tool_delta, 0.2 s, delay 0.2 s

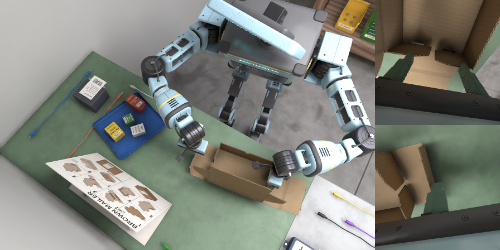R -28 1149 389, -1 100 1, -93 -1 38, 0. L 285 1149 274, 0 100 0, 39 0 92, 86. Base. Camera 1232, -4 91 41, 100 5 0

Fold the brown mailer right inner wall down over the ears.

R501464468500500500518 L500501509501500500500 B500500500
